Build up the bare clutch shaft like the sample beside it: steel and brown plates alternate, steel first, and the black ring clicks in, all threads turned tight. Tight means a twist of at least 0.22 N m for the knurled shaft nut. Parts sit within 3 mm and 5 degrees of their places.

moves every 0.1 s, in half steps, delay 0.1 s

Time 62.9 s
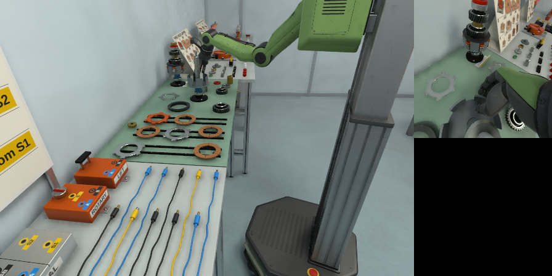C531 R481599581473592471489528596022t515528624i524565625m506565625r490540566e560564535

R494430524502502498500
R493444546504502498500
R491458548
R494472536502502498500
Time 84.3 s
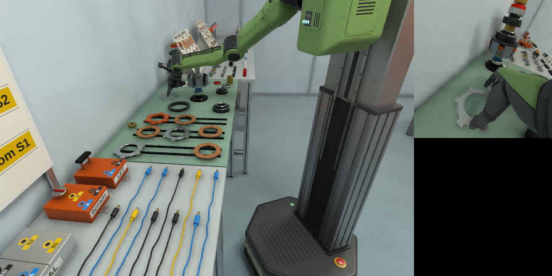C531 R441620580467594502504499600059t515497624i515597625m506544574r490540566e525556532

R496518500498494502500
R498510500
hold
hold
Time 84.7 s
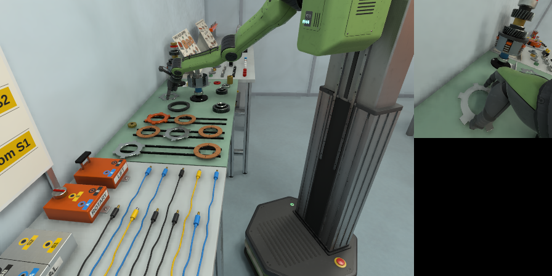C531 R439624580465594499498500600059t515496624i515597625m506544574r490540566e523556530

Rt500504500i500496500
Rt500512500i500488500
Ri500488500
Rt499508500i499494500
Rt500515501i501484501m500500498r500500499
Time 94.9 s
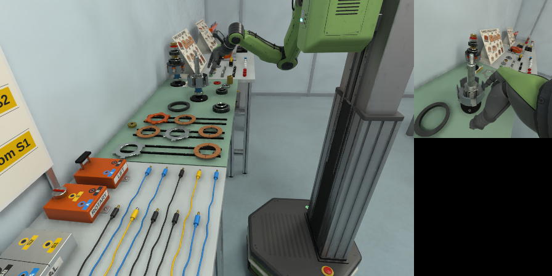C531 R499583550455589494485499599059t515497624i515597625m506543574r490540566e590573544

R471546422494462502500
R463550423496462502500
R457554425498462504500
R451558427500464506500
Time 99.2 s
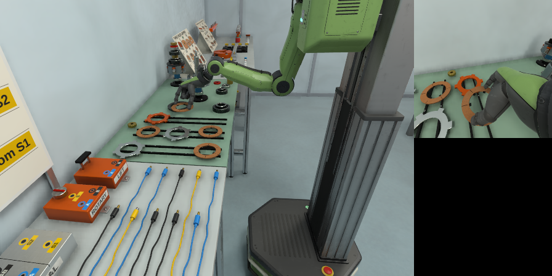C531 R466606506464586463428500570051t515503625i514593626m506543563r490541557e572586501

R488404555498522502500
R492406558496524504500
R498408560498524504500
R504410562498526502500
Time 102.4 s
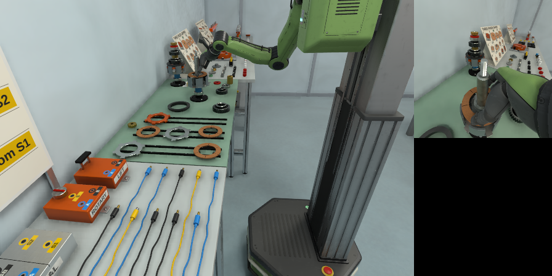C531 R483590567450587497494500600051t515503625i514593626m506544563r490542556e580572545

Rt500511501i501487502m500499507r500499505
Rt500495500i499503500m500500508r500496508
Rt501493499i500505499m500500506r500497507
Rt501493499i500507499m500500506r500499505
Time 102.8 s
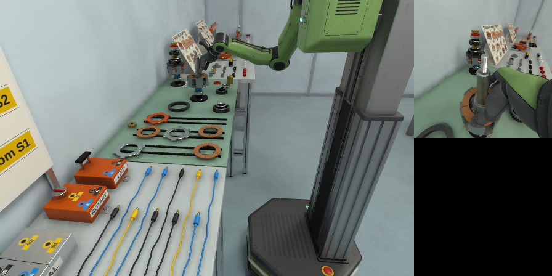C531 R483592567450587496493500600051t514502625i515592626m506544569r490541561e580572544

Ri500504499
Rt500493499
Ri500499500
hold
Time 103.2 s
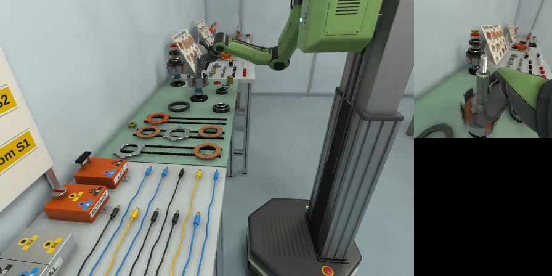C531 R483592567450587496493500600058t515498625i515598625m506544574r490540566e580572544

R500500500t500501500
R502496500500502500500
R514478501500506500500
R530458500502512500500t500501500
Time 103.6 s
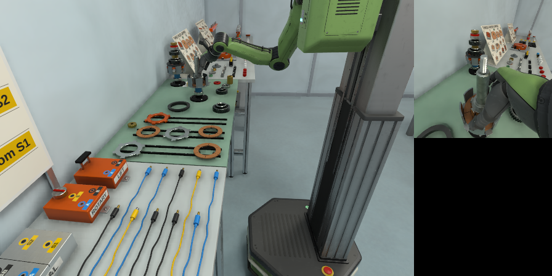C531 R483591567450587497494500600060t515495624i515597625m506544574r490540566e580572544

R552446501504518500500
R565446494502522498500t500501500i500499500
R555462461494514496500
R533480424486502493500
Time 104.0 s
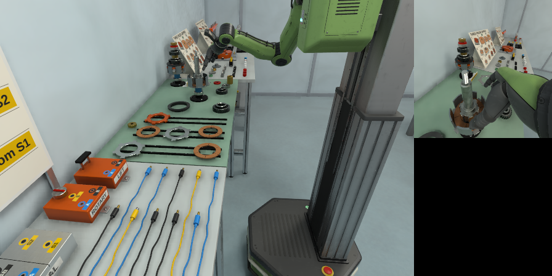C531 R494580567451587505506498600059t515496624i515597625m506544574r490540566e584568549

R496502402481484489500
R465514397481472489500
R438524406483464491500
R423528417484462493500
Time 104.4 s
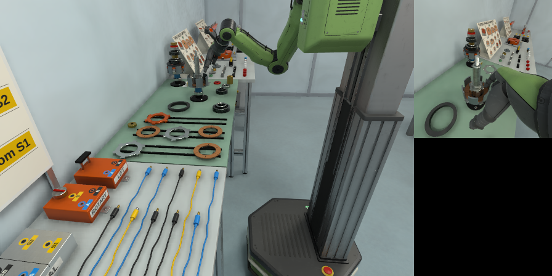C531 R492581547457589488494510599059t515497624i515596625m506544574r490540566e578575539

R411530426488460495500
R404530432492460497500
R402532438496460500500
R402534440498460502500
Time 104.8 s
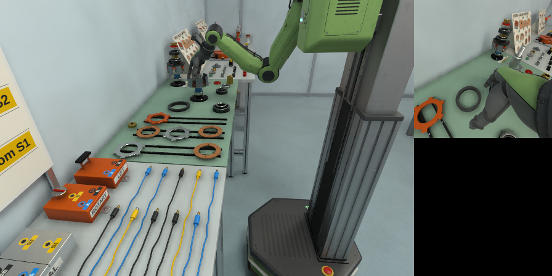C531 R474587532466589471468518593059t515497624i515596625m506544574r490540566e564579523

R402538440502462504500
R404538440504462506500
R406540438506462506500
R408542434505462508500
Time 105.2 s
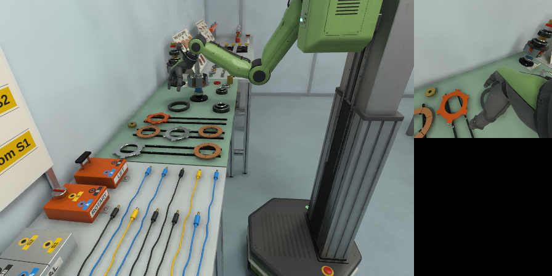C531 R456594521473589464446517582059t515497624i515596625m506544574r490540566e551577511

R412546430507464509500
R417546426509464509500
R425544423511464511500
R435542422511464511500
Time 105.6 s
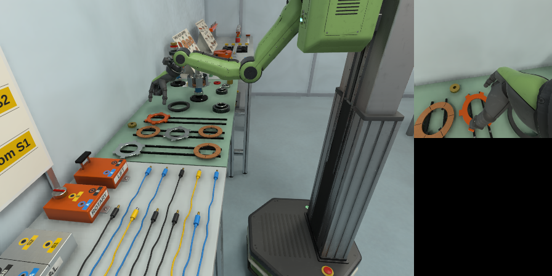C531 R438603507479590462425510566059t515497624i515596625m506544574r490540566e540572502

R452536433511472511500
R467526452507480509500
R486514475504490504500
R495504492
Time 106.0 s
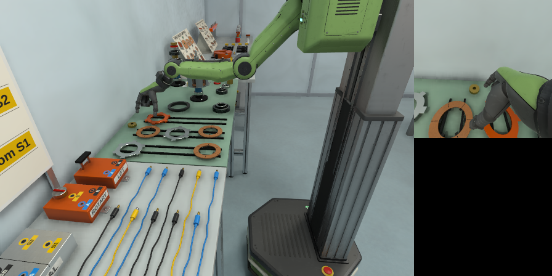C531 R427611492481592465412500548059t515497624i515596625m506544574r490540566e532566495

hold
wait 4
R500500502
hold
hold
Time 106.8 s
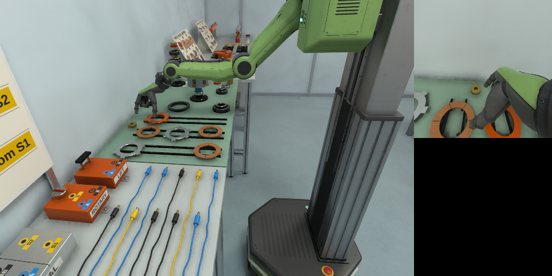C531 R427611492481592465412500548059t515497624i515596625m506544574r490540566e532566495

hold
B500500504
B500500518
R500500498 B500500538
B500500554
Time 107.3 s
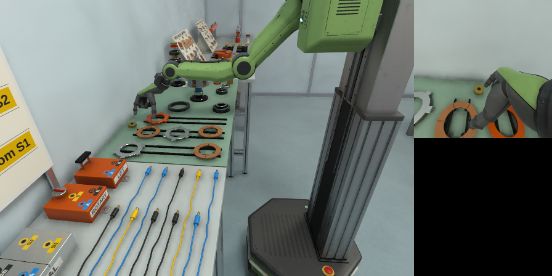C531 R426611487482592464411500545059t515497624i515596625m506544574r490540566e531566494

B500500559
R500500498 B500500554
B500500541
B500500521
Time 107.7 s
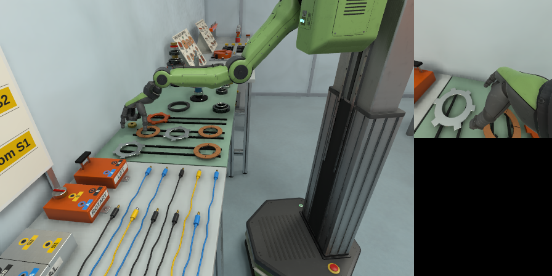C531 R422611458488592462405500530059t515497624i515596625m506544574r490540566e525566482

R500500504
R500500504
hold
hold
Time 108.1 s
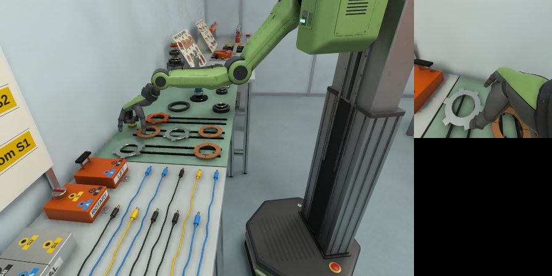C531 R422611455489592462404500528059t515497624i515596625m506544574r490540566e524566479

hold
R497508486500498500500
R494520472500494500500
R493530457500492500500
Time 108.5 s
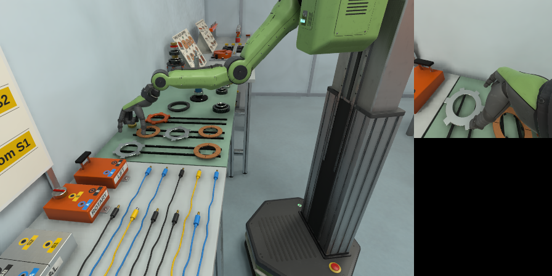C531 R422612453489592461404500527059t515497624i515596625m506544574r490540566e524565479

R491536453500492500500
R492536461498494500500
R496530474
R499522488500498502500
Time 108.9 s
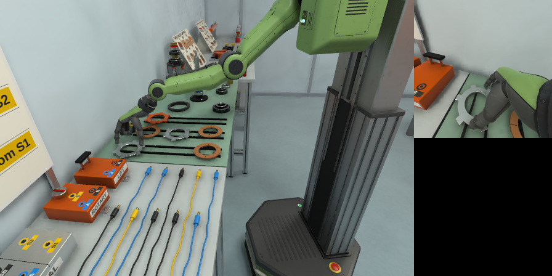C531 R420619445491591461403500523059t515497624i515596625m506544574r490540566e519560475

R499514492
R498508496
R500504498
hold
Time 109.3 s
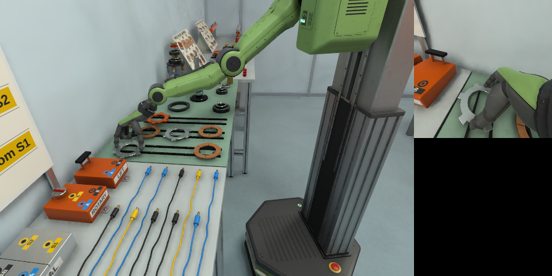C531 R420622443491591460402500522059t515496624i515596625m506544574r490540566e517557474

hold
Rt500510500i500491500
Rt500513500i500488500
Rt500513500i500488500
Rt500516501i501485501m500500498r500500499
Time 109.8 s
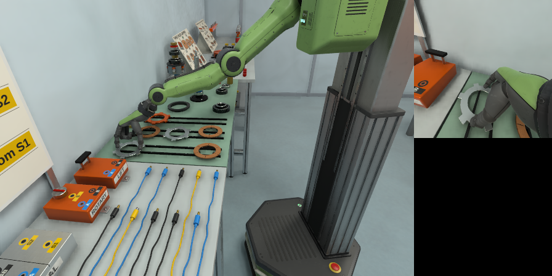C531 R420622443491591460402500522053t516500624i515593625m506544574r490540566e517557474

Rt501533498i502468498m500500497r500500497
Rt502546493i503454493
Rm500500497r500500497
Rm500500497r500500497
Rm500500497
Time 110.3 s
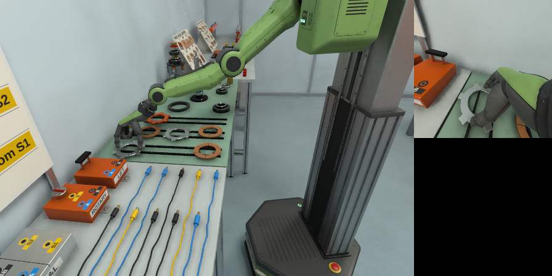C531 R420621443491591460402500522052t515501625i514592625m506544571r490540563e517557474

Rm500500497r500500497
hold
R500494502m500500497r500501497
R500480502500500498500
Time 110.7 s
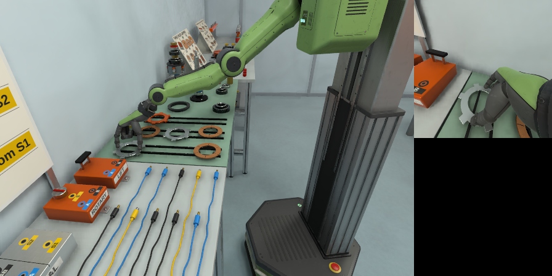C531 R420621443491591460402499522052t516502625i514593625m506544568r490540559e517557474

R499462514498504498500t502546492m500500497r500501498
R502450538496512500500
R508450567494520500500m500501498r500501499
R512456587494526500500
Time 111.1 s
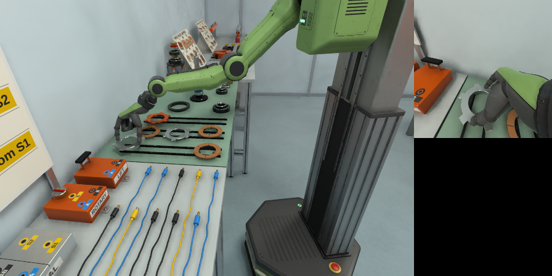C531 R420614448489591459404501527052t515502625i513593625m506544564r490541557e520561476

R518464597494528500500
R522472600494528500500
R528476600496528498500
R530480600498528498500
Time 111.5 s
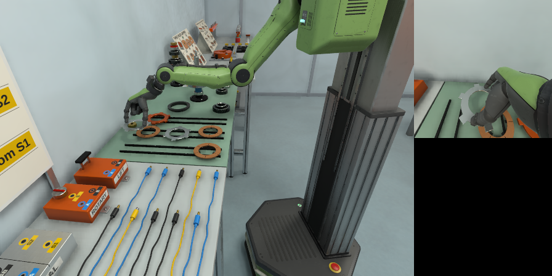C531 R423608466482589458410502543052t515502625i513593625m506545563r490542556e528570485

R531484602500526498500
R531490602502524500500
R529494602504524500500
R528498600504522498500
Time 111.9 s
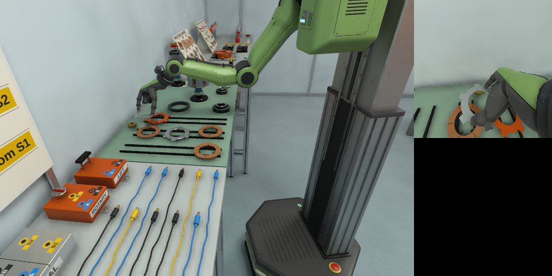C531 R430604489475589462421503561052t515502625i513593625m506545563r490542556e534575496

R523500586504520498500
R518500565504514498500
R511500541504508498500
R505498518
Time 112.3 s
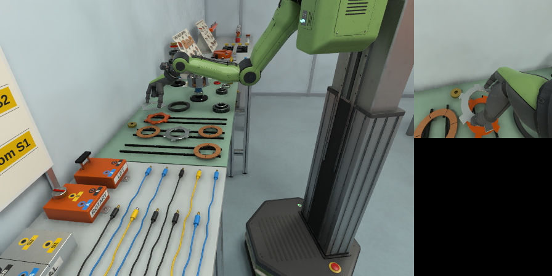C531 R434604505471590468429502570052t515502625i513593625m506545563r490542556e539576507

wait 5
R500498498
hold
hold
R500496498
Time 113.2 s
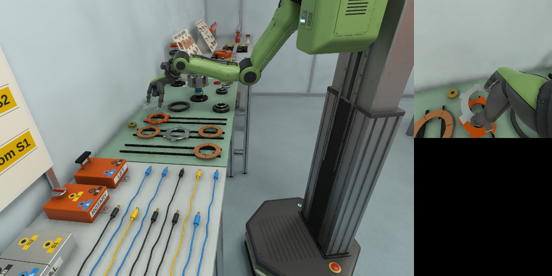C531 R435604506471591469429502571052t515502625i513593625m506545563r490542556e539576508

R500486498e500486500
R500470500e500472500
R500456500e500460500
R500448500e498456500
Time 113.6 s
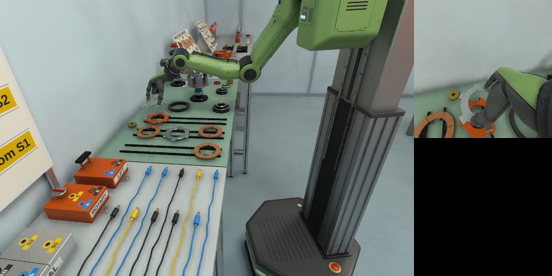C531 R435600506471591469429502571052t515502625i513593625m506545563r490542556e539573508

R500448500e498454500
R500450500e500454500
R502454500e500454500
R502452500e500454500
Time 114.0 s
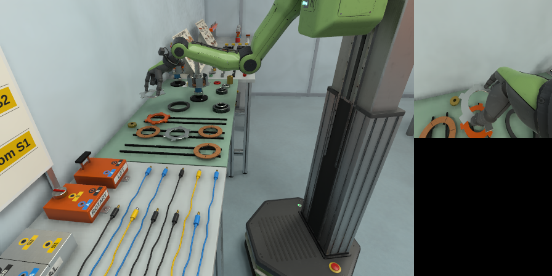C531 R435590506471591469429502571052t515502625i513593625m506545563r490542556e539564508

R500454500e500454500
R500454500e500454500
R500454498e500454500
R500454498e500456500
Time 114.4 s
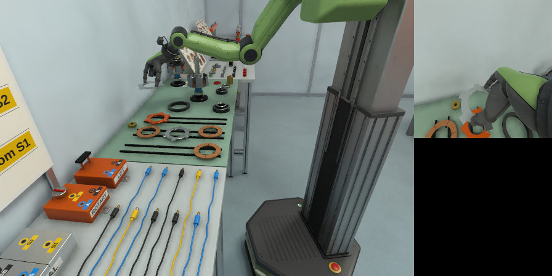C531 R435582506471591469429502571052t515502625i513593625m506545563r490542556e539554508

R500456498e500456500
R500458500e500456500
R500468500e502458500
R502484500e502476500
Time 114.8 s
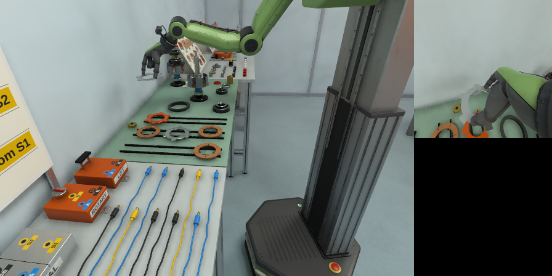C531 R435572506471591469429502571052t515502625i513593625m506545563r490542556e539545508

hold
hold
hold
hold
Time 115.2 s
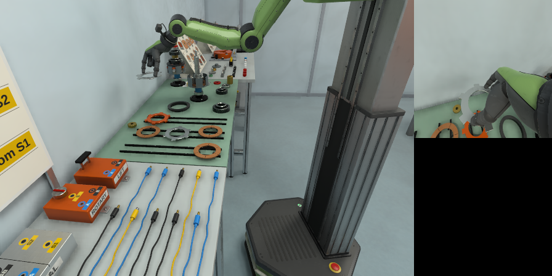C531 R435571506471591469429502571052t515502625i513593625m506545563r490542556e539542508

R515488515498508500500
R532480532496518498500
R553470552494526496500
R566462560494532498500
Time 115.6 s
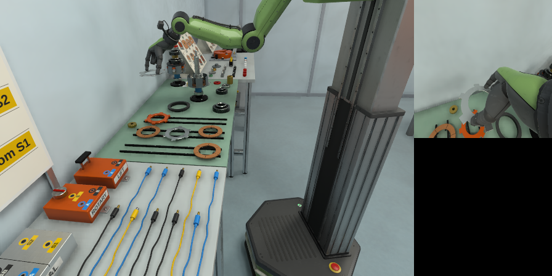C531 R439568511470590470435504576052t515502625i513593625m506545563r490542556e541543511

R578460565496536498500
R584460564496538500500
R584460562498540502500
R584464562500540504500
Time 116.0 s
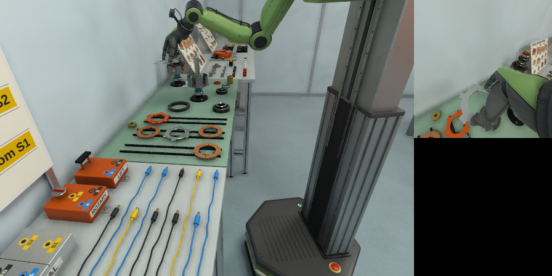C531 R455560524463589476457507590052t515502625i513593625m506545563r490542556e551543522

R584468564502538506500
R584472566503536508500
R580476571507534512500
R573482579509532517500
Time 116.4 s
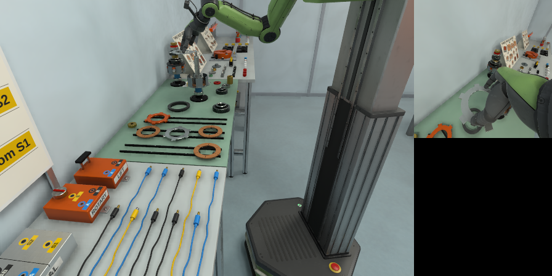C531 R471554537453587488482503598052t515502625i513593625m506545563r490542556e563539537

R560492588511528521500
R546500593511520523500
R530510592509510523500
R517516585505500520500
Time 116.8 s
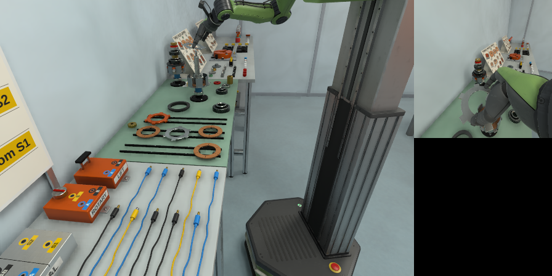C531 R482552556439579503499495600052t515502625i513593625m506545563r490542556e578523557

R508516563499494516500
R501512540497494510500
R501508518498496504500
hold
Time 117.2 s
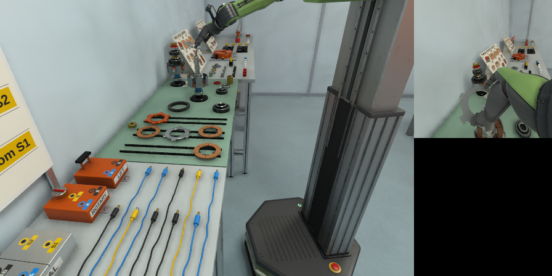C531 R483555568432573501496495600052t515502625i513593625m506545563r490542556e581501570

hold
hold
R500514498500502494500
R498532498501502488500
